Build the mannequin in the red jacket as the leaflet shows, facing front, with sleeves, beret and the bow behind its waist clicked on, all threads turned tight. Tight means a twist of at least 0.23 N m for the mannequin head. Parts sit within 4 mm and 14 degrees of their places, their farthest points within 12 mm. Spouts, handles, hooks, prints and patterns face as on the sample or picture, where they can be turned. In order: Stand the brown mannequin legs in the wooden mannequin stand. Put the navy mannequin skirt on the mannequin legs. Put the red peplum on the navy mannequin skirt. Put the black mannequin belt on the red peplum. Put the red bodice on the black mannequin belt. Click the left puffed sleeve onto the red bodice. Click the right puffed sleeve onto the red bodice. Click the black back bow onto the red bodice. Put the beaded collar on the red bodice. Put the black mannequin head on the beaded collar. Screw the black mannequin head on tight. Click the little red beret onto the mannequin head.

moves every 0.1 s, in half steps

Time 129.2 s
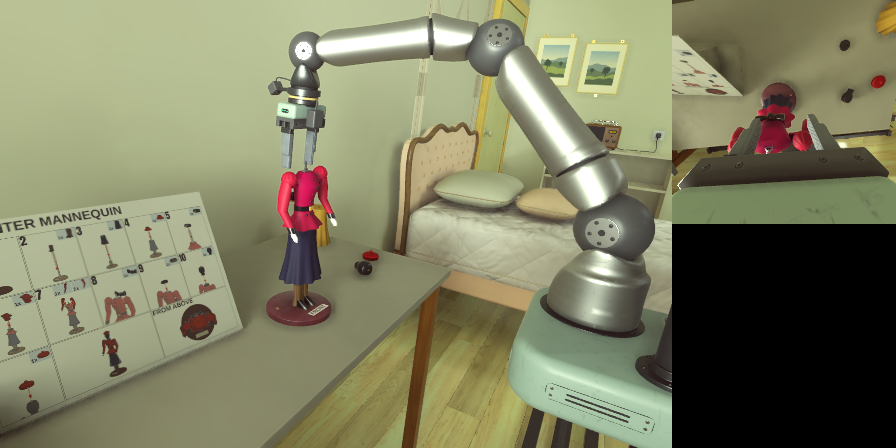C518 R478546494493600505555500583066e569482472

R511490609514504517500
R511504609513504520500
R510530604517504522500
R510550595518504524500
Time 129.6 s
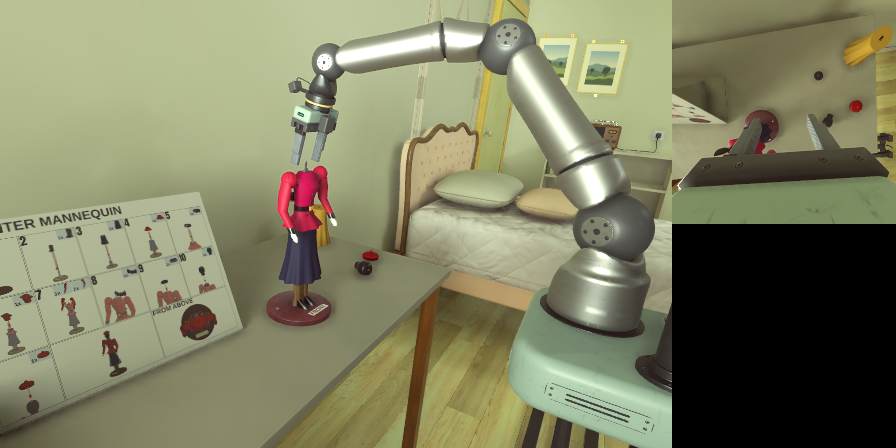C518 R480549517479596517558499582066e576480477

R507568581517504522500
R506582572516504521500
R505590562516504521500
R504592555516504521500
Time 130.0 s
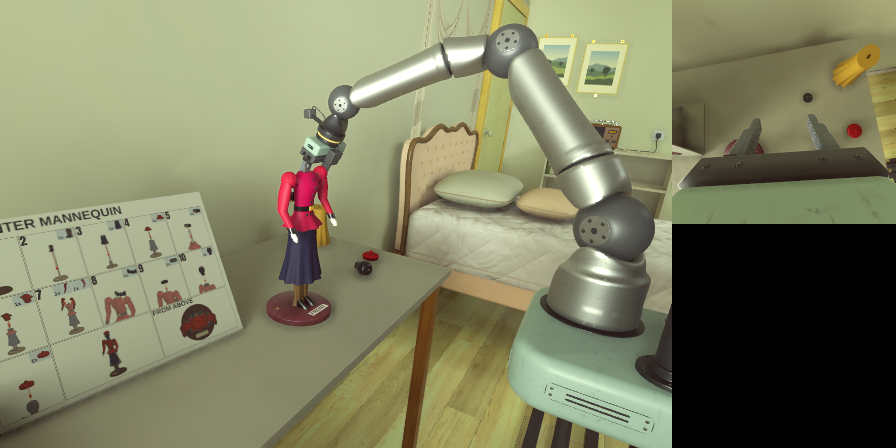C518 R482567533465589529560498580066e580482482

R503596551515504519500
R504598548513504520500
R503598546513504520500
R501598547515504519500
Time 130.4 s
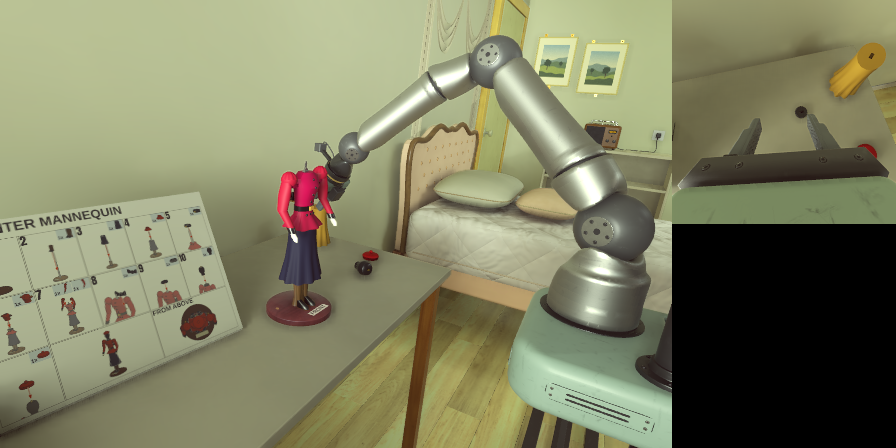C518 R482586543454581538563499578066e574487484

R502598545514504517500
R502592545513502518500e389558450
R502584545514502517500e394572454
R501576543514504517500e411580468
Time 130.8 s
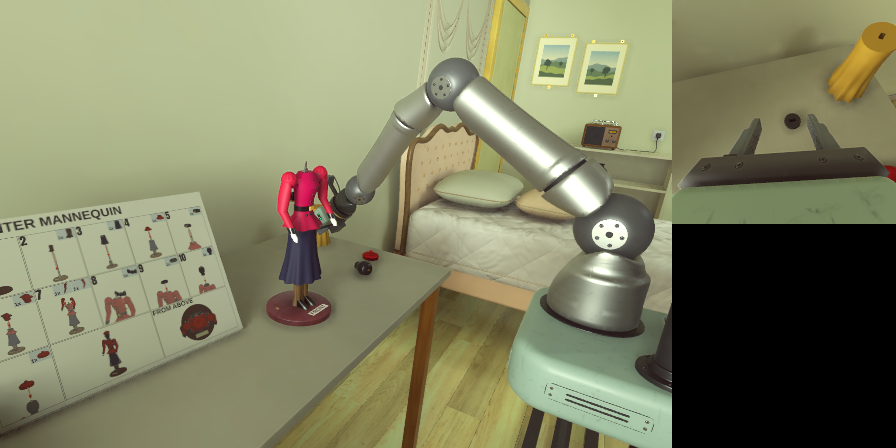C518 R483606553445570545564500577066e553499476

R502560533512504514500e437570482
R501540522509502509500
R499518510
R499508503
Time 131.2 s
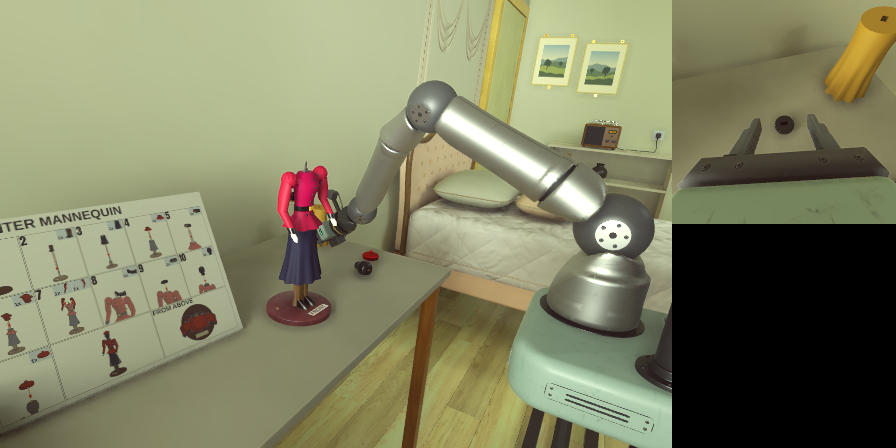C518 R483615558441563551565500576066e544510475

hold
hold
hold
R500500500500494500484
R498504501500488500500
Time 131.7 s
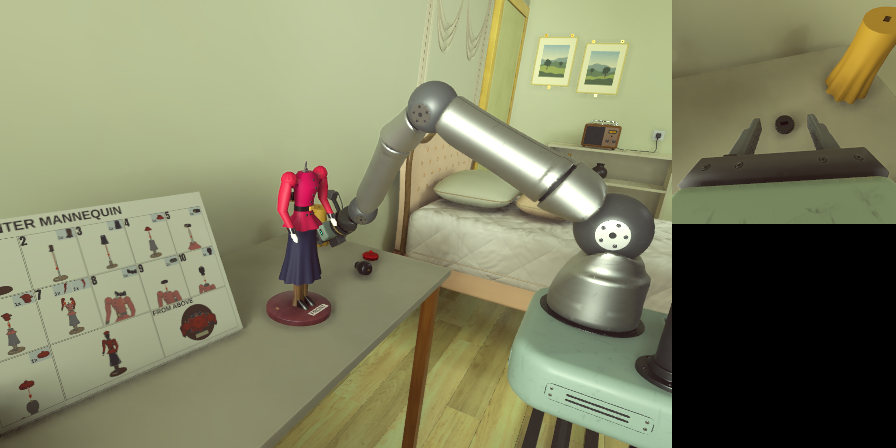C518 R483616558440563549563500578052e545510475

R494514506500484500500
R488526507500484500500
R485532511500490500500
R483532510
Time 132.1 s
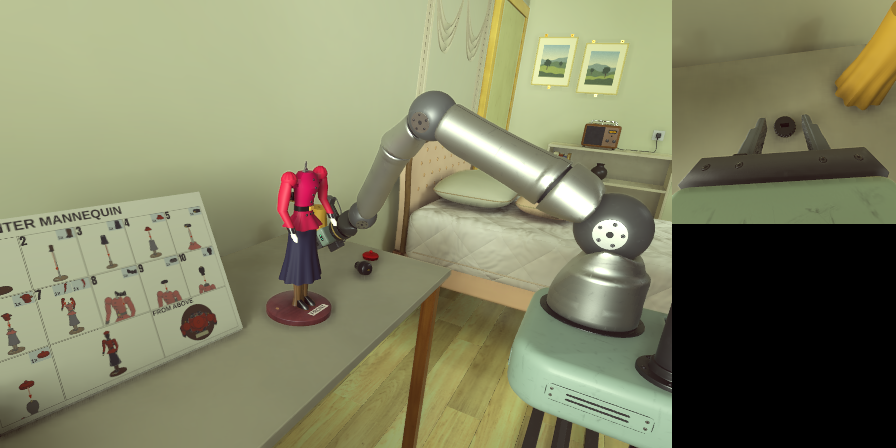C518 R481621560436563543556500583050e546515481

R487530510
R491522508
R495510503
R498504501
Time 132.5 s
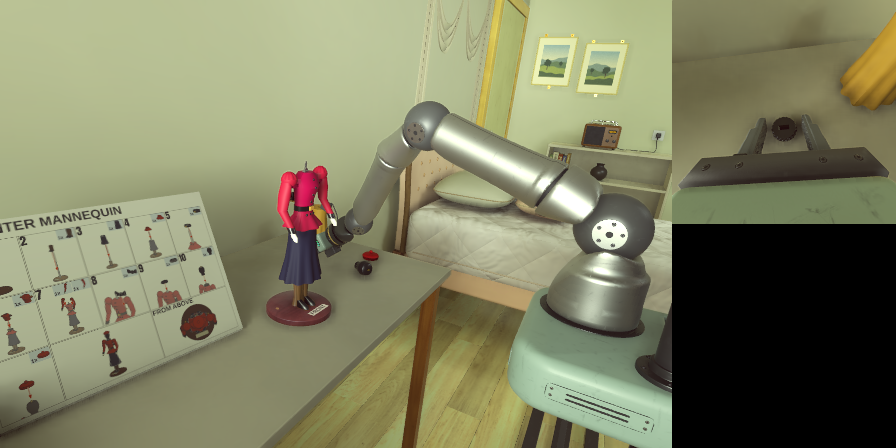C518 R479625561436563543556500583050e545520483

hold
R500500500
R500500500500500500482
hold
R500500500
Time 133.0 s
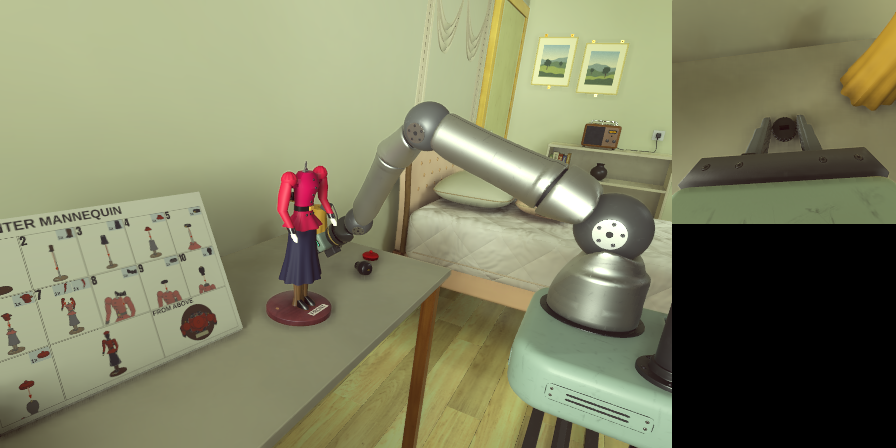C518 R479625561436563543556500583034e545520483

hold
hold
R500500500500500500497
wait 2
R500478500
R499452498
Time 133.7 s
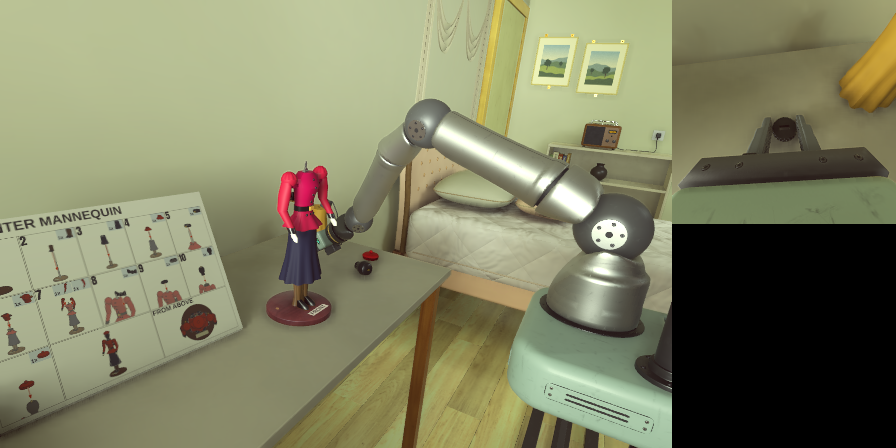C518 R479622561436563543556500583034e545519483

R500430491504502503500
R502418483506506503500
R502406471508508502500
R502402462510508501500
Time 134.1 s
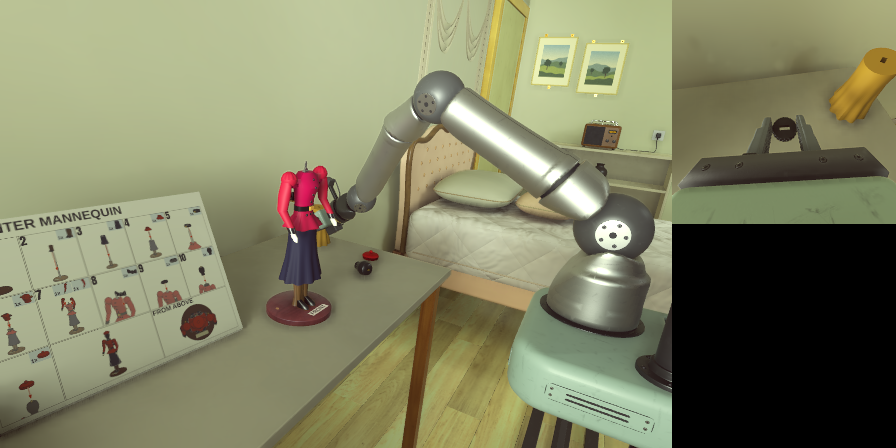C518 R479603556436559549559497580034e547506474

R500402459510506501500e515428432
R502400458507506501500e524430436
R503400460505506502500e527434434
R501402456507506501500e529440433
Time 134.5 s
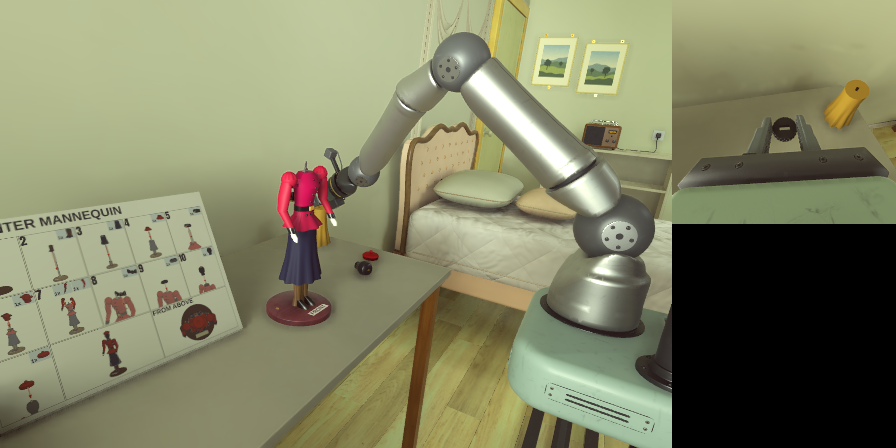C518 R480584548438556555562493578034e551490459

R502402458507506501500e534442435
R502400458505504502500e539446439
R500400459505502502500e544450443
R501402456505502502500e549454448
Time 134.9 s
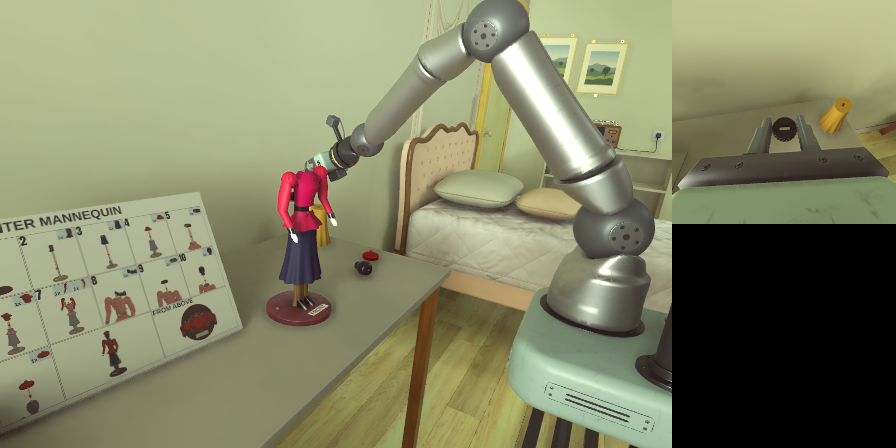C518 R480559537439552560565490575034e560478445

R501404453503504501500
R500404452
R501410444503500501500
R502418435
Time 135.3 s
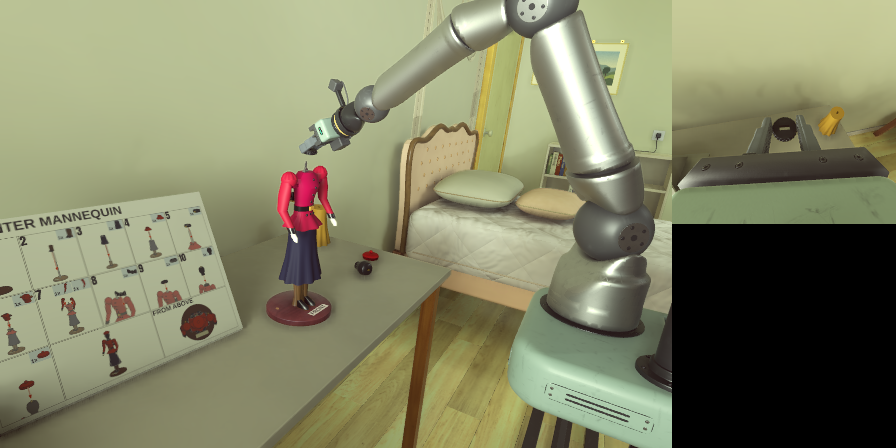C518 R481539526439551561566489574034e572469434

R501430419499498498500
R501444412496498497500
R503466402495494498500
R501488392490490499500
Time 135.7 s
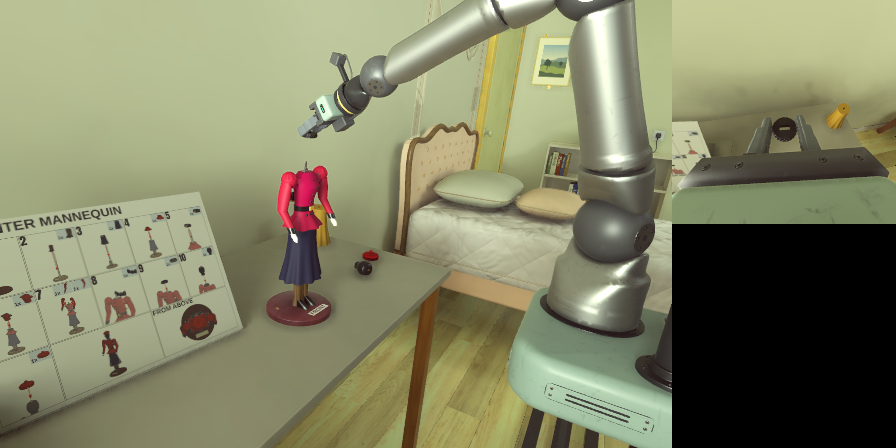C518 R481529505438554557563491577034e584464423

R501504392486488496500
R499514393485488494500
R501522408484486495500
R502526430485486497500
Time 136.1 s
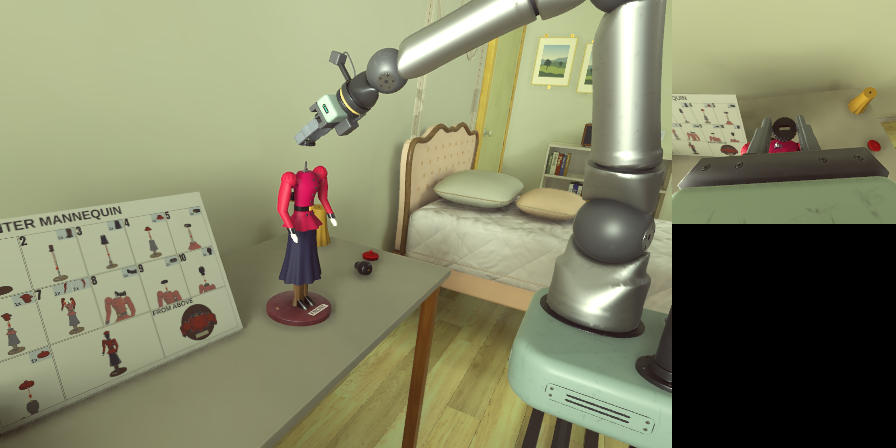C518 R481532484435561544555498584034e594461422

R501530465490492499500
R498530485497496499500
R499520498
hold
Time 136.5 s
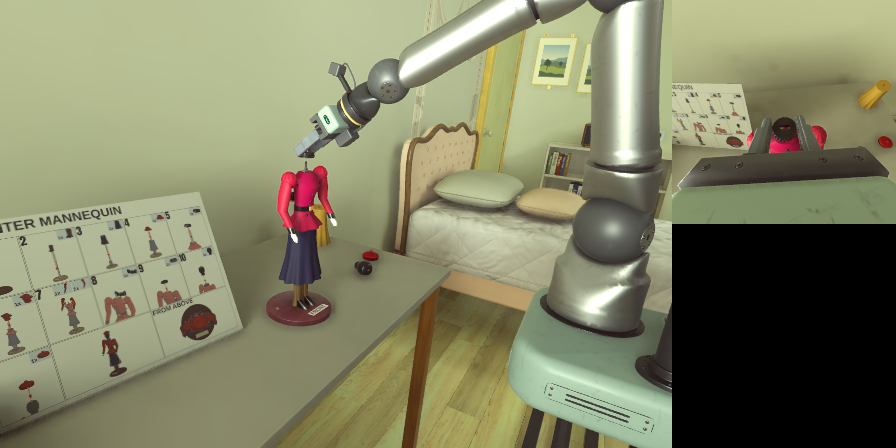C518 R481537481434563541553500585034e594461423

hold
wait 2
R500504500
R500508500
R500510500
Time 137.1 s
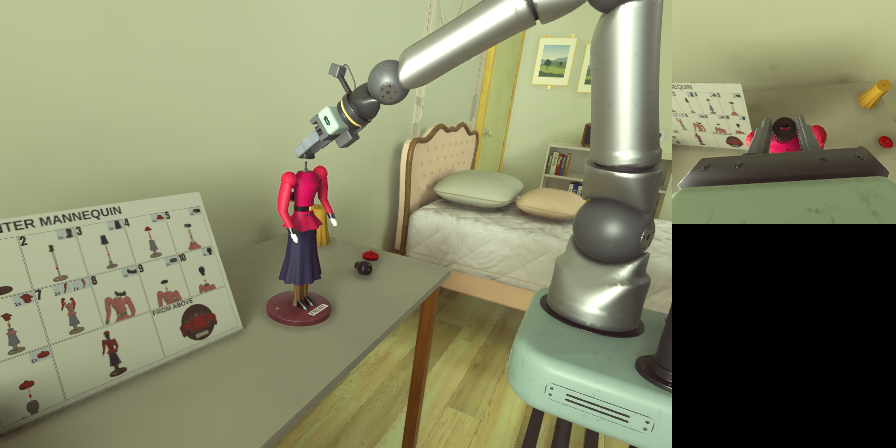C518 R481538481434563541553500585034e594461423

R500512500
R500514500
R500514500
hold
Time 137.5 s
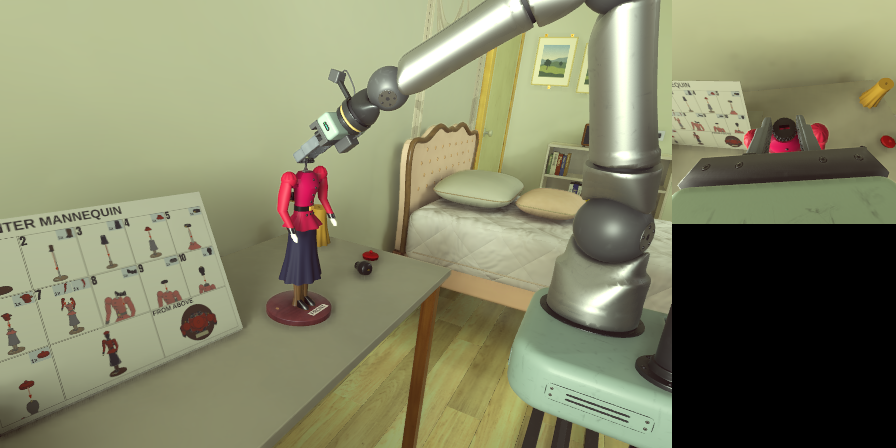C518 R481541481434563541553500585034e592461422

hold
R500500500
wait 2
R500508500
R500516500
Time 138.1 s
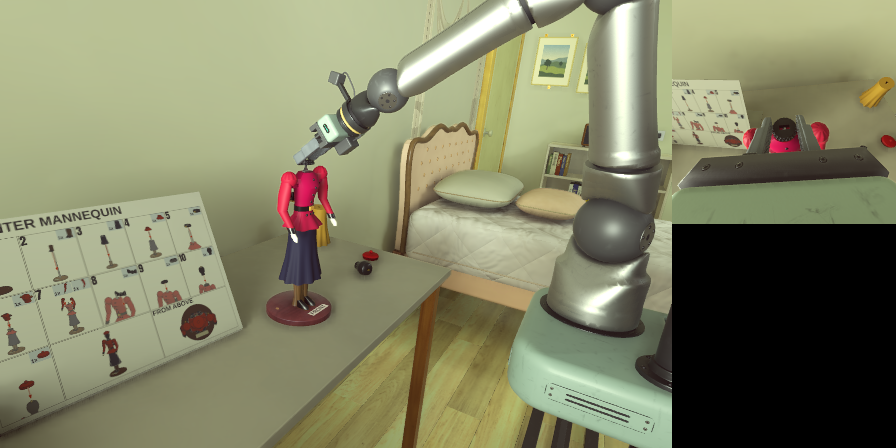C518 R481542481434563541553500585034e592461422

R500518500
R500516500
R500510500
hold
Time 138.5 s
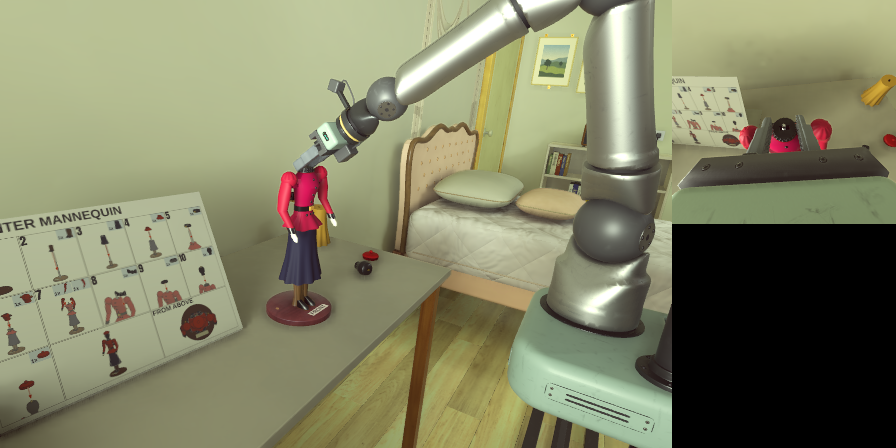C518 R481545481434563541553500585034e589462421

hold
R500502500499500498513
hold
R500500500500500500500
